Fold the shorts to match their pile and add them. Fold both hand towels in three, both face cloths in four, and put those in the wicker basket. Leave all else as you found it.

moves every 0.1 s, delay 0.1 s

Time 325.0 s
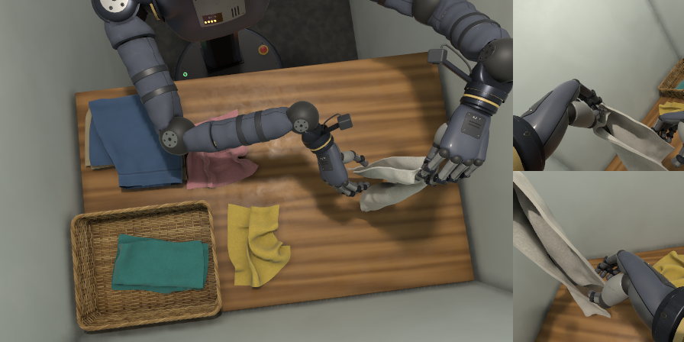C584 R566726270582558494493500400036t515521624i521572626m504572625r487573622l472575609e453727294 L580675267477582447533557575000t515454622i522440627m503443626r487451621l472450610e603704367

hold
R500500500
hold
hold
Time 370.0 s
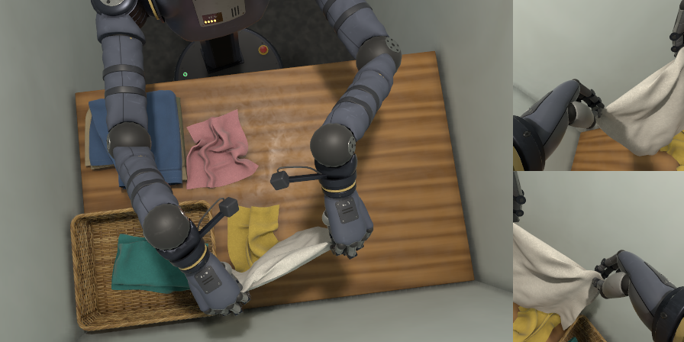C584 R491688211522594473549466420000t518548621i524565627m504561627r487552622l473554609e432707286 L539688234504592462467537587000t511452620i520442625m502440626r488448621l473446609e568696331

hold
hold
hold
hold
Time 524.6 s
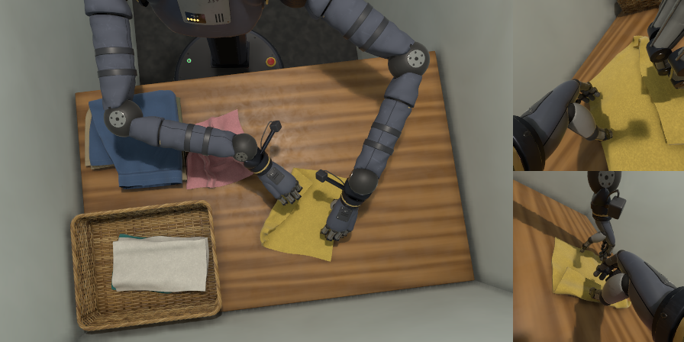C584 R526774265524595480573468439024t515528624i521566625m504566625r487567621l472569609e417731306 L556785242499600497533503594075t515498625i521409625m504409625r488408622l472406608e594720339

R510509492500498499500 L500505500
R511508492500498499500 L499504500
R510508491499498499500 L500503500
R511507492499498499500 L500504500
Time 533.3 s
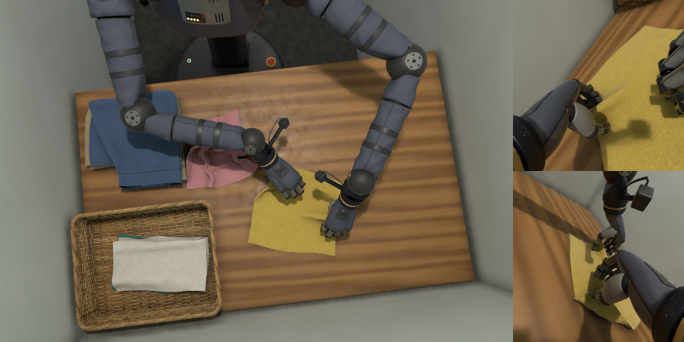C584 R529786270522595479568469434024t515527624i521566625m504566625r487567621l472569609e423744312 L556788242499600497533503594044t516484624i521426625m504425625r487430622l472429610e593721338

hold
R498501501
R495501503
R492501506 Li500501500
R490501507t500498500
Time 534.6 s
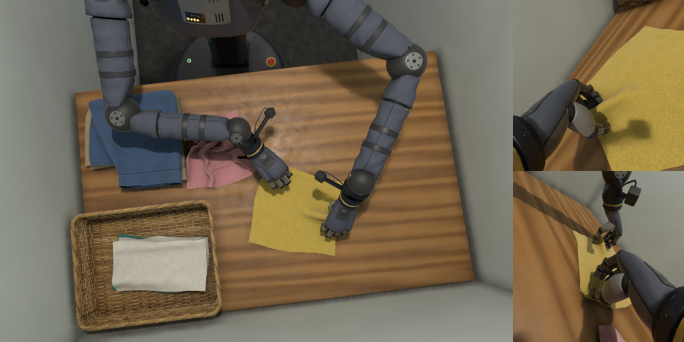C584 R519786277523595479568469434022t515529624i521566625m504566625r487567621l472569609e411746313 L556788242499600497533503594044t516484624i521426625m504425625r487431622l472429610e593721338

R489500508
R490500507
R492500506t500501500
R495500504t500502500
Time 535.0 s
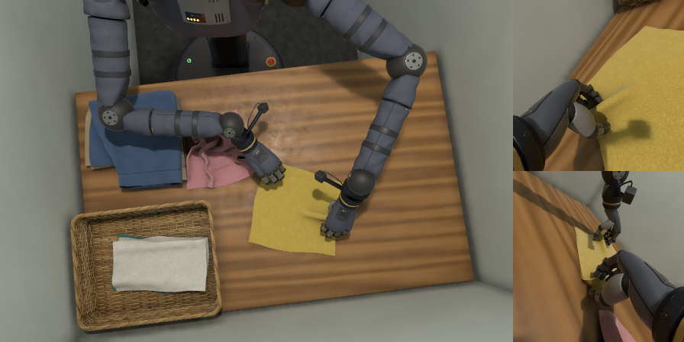C584 R515786281523595479568469434026t515525624i521566625m504566625r487567621l472569609e406747313 L556788242499600497533503594044t516484624i521426625m504425625r487431622l472429610e593721338

R497501502
hold
R500500500 Lt499499500
hold
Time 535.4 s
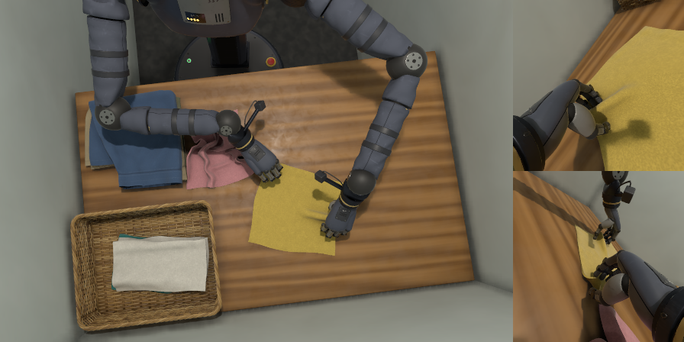C584 R513786282522595479568469434024t515527624i521566625m504566625r487567621l472569609e404748314 L556788242499600497533503594044t516485624i521426625m504425625r487431622l472429610e593721338

hold
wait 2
R501500499
hold
hold
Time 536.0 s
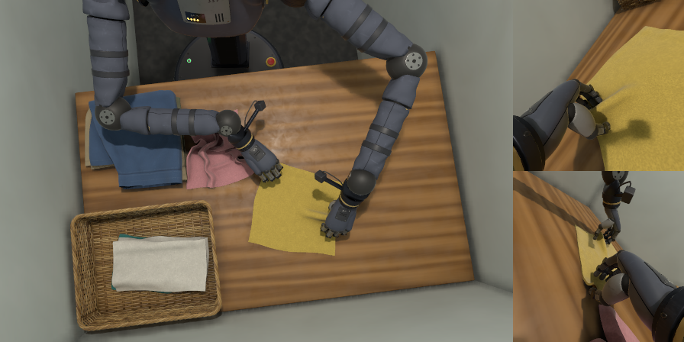C584 R513786282522595479568469434024t515527624i521566625m504566625r487567621l472569609e405748314 L556788242499600497533503594044t516484624i521426625m504425625r487431622l472429610e593721338

hold
R499499502t500499500i500501500m500501500r500501500l500501500 Lt499500500i500499500m500499500r500498500l500498500
R498498504t500497500i500503500m500503500r500503500l500503500 Li500497500m500498500r500494500l500495500
R497495506i500503500 Lt499509500i500487500m500488500r500486500l500483500
R497491506t500496500i500504500m500504500r500504500l500504500 Lt499502500i500494500m500495500r500490500l500489500
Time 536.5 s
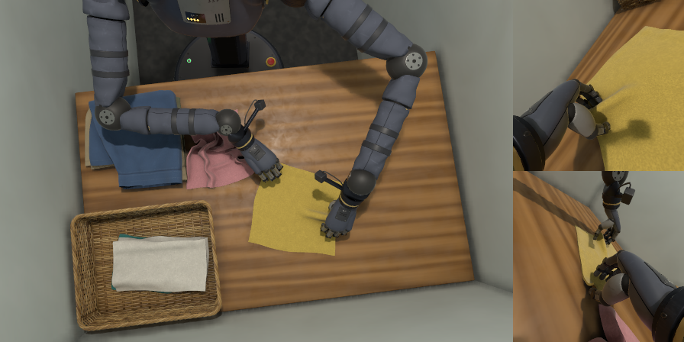C584 R513786283522595479568469434026t515526624i521567625m504567625r487568621l472570609e404748314 L556788242499600497533503594045t516484624i521426625m504424625r487429622l472427610e593721338

R497489504i500503500e497492496 Lt499511500i500487500m500489500r500486500l501490499
R498488502t500496500i500504500m500504500r500504500l500504500 Lt500505500i500498500m500498500r500495500l501498499
R498487499501503501500t500496500i500504500m500504500r500504500l500504500 Lt500512500i500493500m500494500r500492500l501496499
R496486496502507502500i500504500m500504500 Lt500508500i500499500m500498500r500498499l500497500
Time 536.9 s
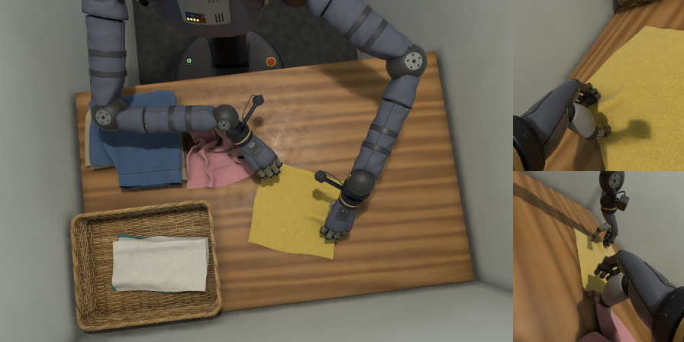C584 R512781285523595479568469434034t515522624i521571625m504571625r487572622l472574609e403745313 L556788242499600497533503594062t515491624i521413625m504414625r487414622l472413609e593721338

R493484493503509503500t500495500i500505500m500505500r500505500l500505500 Lt500511500i500496500m500495500r500495500l500497499
R490483489504510503500r500503500 L500501501i500497500l500498500
R489482485504510502500t501493500i500506500m500506500r500506500l501505500 Lt500507499i500496500m500496500r500496500l500496499
R488483484503510503500t501497500i500503500m500503500r500503500 L500500500t501506499i500496500m500496500r500496500
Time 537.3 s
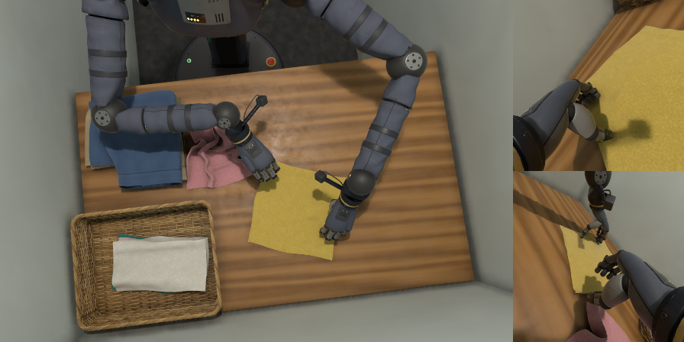C584 R508775282517597480560474425045t514517624i521577625m504577625r487577622l472579609e404742311 L556788242499600497533503594075t515501624i521410625m504410625r487410622l473410609e593721338

R488485483503511503500t500493500i500507500m500507500r500507500l500507500 Ll500497499
R489487482503511503500t500497500i500503500m500503500r500503500l500503500 L500499500i500498500m500497500r500497500l500497499
R491491481504511502500t500493500i500507500m500507500r500507500l500507500e506489495 L500498500t500501500
R493495481504511502500t500497500i500503500m500502500r500503500l500502500 L500497500t500500501i500499500
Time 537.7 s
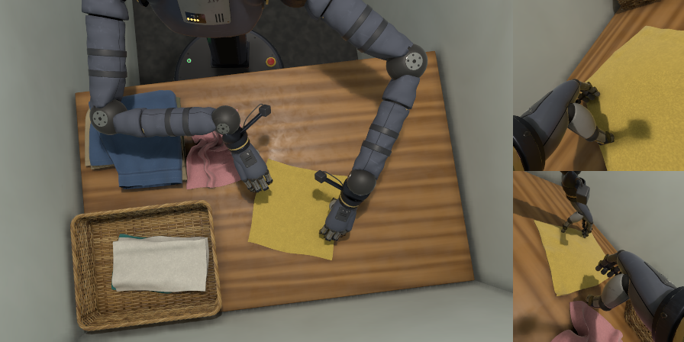C584 R503768274510598483549480415057t515511624i521583625m504583625r487583622l472586609e406738309 L556788242499600497533503594084t515505623i521407625m504407625r487406622l472406607e593721338

R495500480504511502500t500494500i500506500m500506500r500506500l501503500 L500496500t500498501
R497503479504512502500t500497500i500503500m500503500r501503500l500502500 L500494500t500496501
R499506477504512502500t500494500i500505500m500506500r501505500l500504499 L500492500t500496500
R502508476504511501500t500496500m500503500 L500491500t500497500
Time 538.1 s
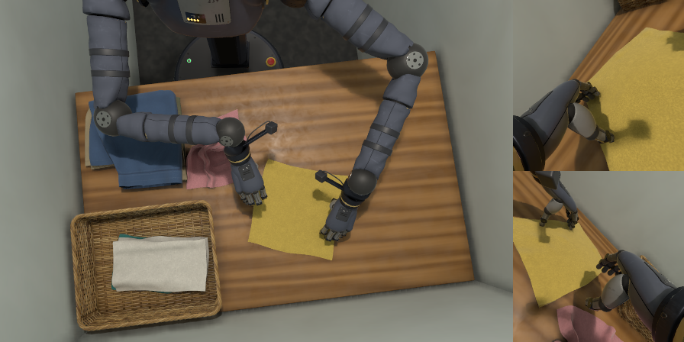C584 R501768266505599488534487407068t515506624i521588625m504588625r487589622l473590609e410735308 L556787242499600497533503594084t515504624i521406625m504406625r487405622l472404607e594721339

R503511476503510501500t500495500i500504500m500504500r500504500l500505498e519496499 L500491500
R503512478503510501500i500503500m500503500r500503500e519491498 L500491500
R503511482502508501500t500497500i500503500r500503500l500503499e516490498 L500492501
R503508488501505501500e512493499 L500495501
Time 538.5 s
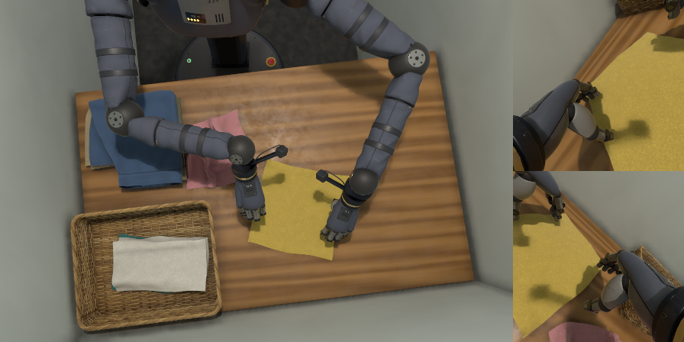C584 R501772256502600494519494402077t515501624i521593625m504593625r488593622l473594608e418733307 L556783242499600497533503594081t515501624i521406625m504406625r487405622l472404607e594719339

R501504494e506496499 L500497500
hold
hold
hold
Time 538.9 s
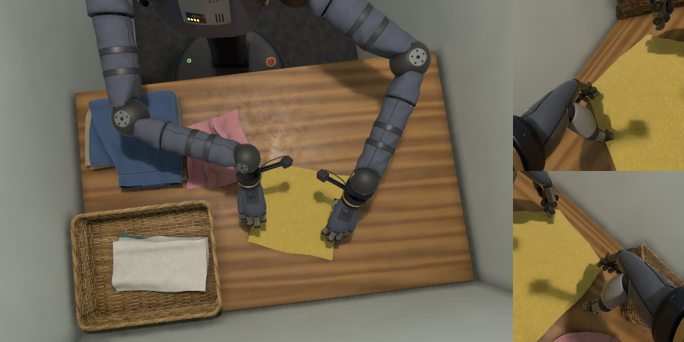C584 R502774252500600495514495401080t515499624i521594626m504594625r488595622l473596607e422731307 L557781242499600497533503594081t515501624i521406625m504406625r487405622l472404607e594719339

R503503501500502500500 L501501501
R506507502501504500500e510496500 L502502502
R510512503501506500500e514495501 L503503502
R511514503500508500500e518499503 L504504502
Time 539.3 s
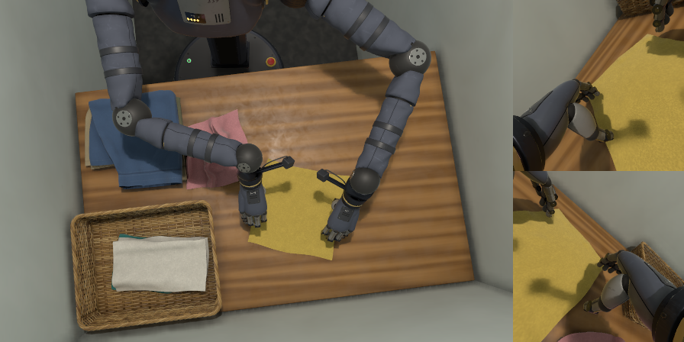C584 R503776253500600496512496401080t515499624i521594626m504594625r488595622l472596607e424730307 L557782243499600497533503594081t515501624i521406625m504406625r487405622l472404607e595719340

R511517504501510500500e522505505 L504505503500501500500
R509517503501511500500 L504506503
R506515502501508500500 L502507501500501500500
R502512501500505500500 L500507500
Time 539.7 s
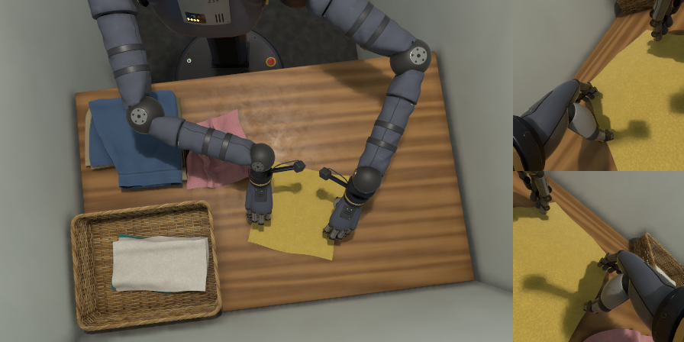C584 R508783254500600497497497400080t515499624i521594626m504594625r488595622l472596607e432731309 L559784244499600497534503594081t515501624i521406625m504406625r487405622l472404607e595720341

R500511500 L499508500
R500509500 L499509500
R500506500 L500508500
R500504500 L500505500
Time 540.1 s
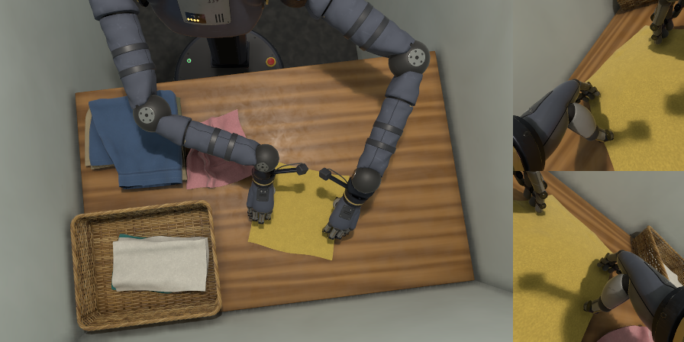C584 R509788254500600497493497400080t515499624i521594626m504594625r488595622l472596607e435734310 L559787244499600497534503594081t515501624i521406625m504406625r487405622l472404607e595721340

L500503500
hold
Lt500499500
hold
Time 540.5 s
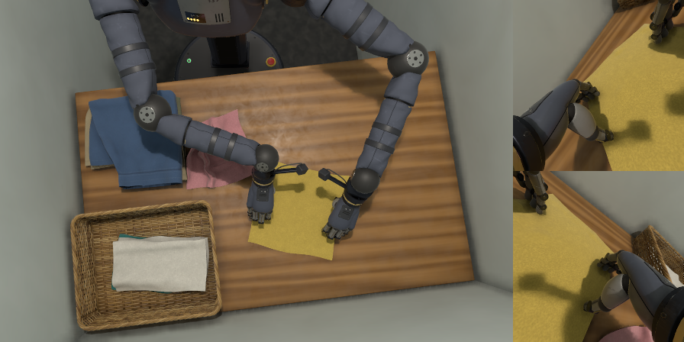C584 R509788254500600497493497400080t515499624i521594626m504594625r488595622l472596607e435734310 L559788243499600497534503594081t515502624i521406625m504406625r487405622l472404607e594722340

Rt500503500i500497500m500498500r500498500l500498501 Lr500504500l500503501
Rt501514501i499493501m500496500r500494500l500495502 Lt500484501i500508501m500504500r500507500l500505502
Rt502530499i499485501m500492500 Lt501469499i499516501m500509500l500505502
Rt503546493i499477499m500487499r500494500l500495502 Lt503453493i499524499m500514499
Rt503545488i500476497m500486498r500495500l500495501 Lt504455489i499524497m500515499r500505500l500505501
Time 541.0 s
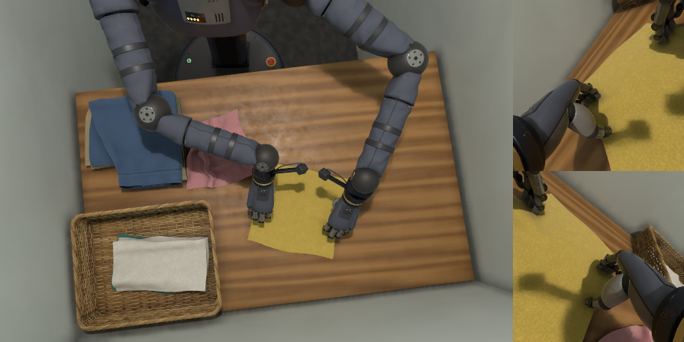C584 R509788255500600497493497400056t515515625i521584626m504588625r488589622l472591609e435734310 L559788244499600497534503594056t515485625i521416626m504411625r487411622l472409609e594722340

Rt503532487i500477494m500480497r500488500l500488500 Lt503468487i500524494m500519497r500512500l500512500
Rt501513494m500484498r500485500l499488500 Lt501487494i500516496m500516498r500515500l500513501
Rt499496502i500496499m500494500r500491500l499494500 L501500502t499505502i500504499m500506500r500509500l499506500
Rt498482507i500503501m500502502r500496500l500497500 Lt498518507i500497501m500498502r500504500l500503500
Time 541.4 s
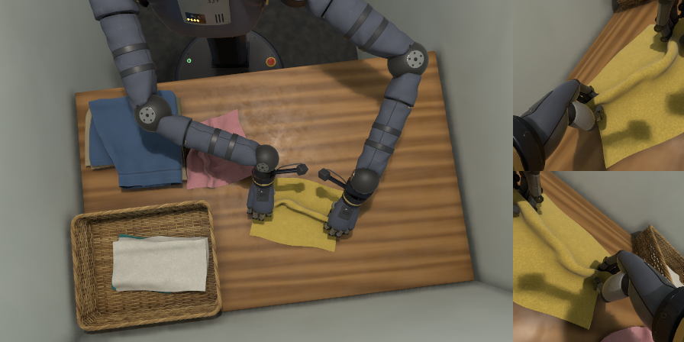C584 R509789254500600497493497400004t518549616i521566623m504569623r488576622l472578609e435734310 L558789243499600497534503594003t518451616i521435623m504432622r487424622l472422610e594722340

Rt497465508i500515502m500513502r500507500l501506500 Lt497535509i500484502m500486503r500493500l500494499
Rt498474507i500508502m500504502r500499500l501498500 L500500499499500500500t498525507i500491502m500496502r500501500l501503499
R500501500499500500500t498474503i500513501m500508501r500504500l500503500 Lt499522502i500486501m500491501r500496500l500496500
Rt499485501i500505500m500502500r500499500l500499500 Lt499511500i500497500m500499500r500501500l500501500
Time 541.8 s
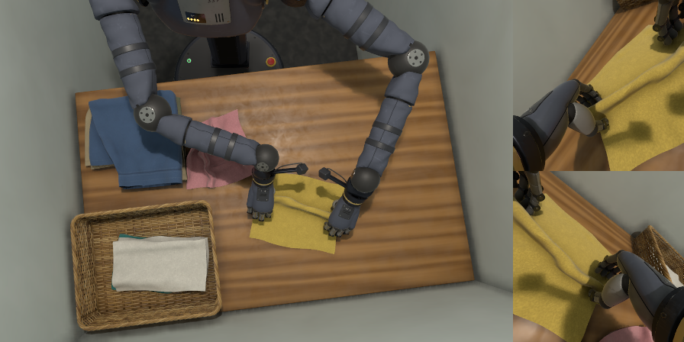C584 R509788254500600497493497400040t515521624i521576625m504576625r488577622l473579610e435734310 L559788243499600496534504594039t515478624i521424625m504424625r487423622l473421609e595722340

R500502500t499487500i500503500m500502500 Lt499510500i500499500
Rt500499500i500496500m500497500r500497500l500497500 Lt500501501i500505500m500504500r500503500l500504500
Rt501506500m500496500 Lt501484498i500507499m500504499r500504500l500504500
Rt501506500i500495500m500495500r500495500l500497500 Lt503467492i500514497m500508498
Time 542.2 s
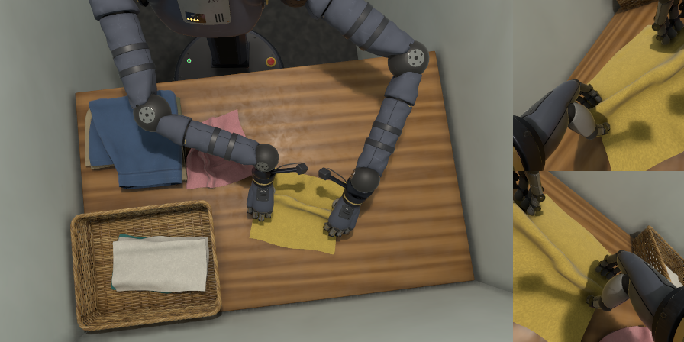C584 R509788254500600496493496400051t514511624i521578625m504577625r488576622l472579610e435734310 L559788243499600496534504594046t515485624i521424625m504424625r487424622l472422609e595722340

R500502500499500500500t501506500i500495500m500496500l500497500 L500503500t505453481i500522494m500511496r500504500l500503500
Rt501505500i500495500m500495500r500495500l500497500 L500502500499500501500t505462483i500520494m500512497r500505500l500505500
Rt501505500i500495500m500496500l500496500 Lt502479490i500515496m500511498r500507500l500507500
R499502500499500500500t501509500i500495500m500495500r500495500l500496500 Lt501487495r500507500l500507500
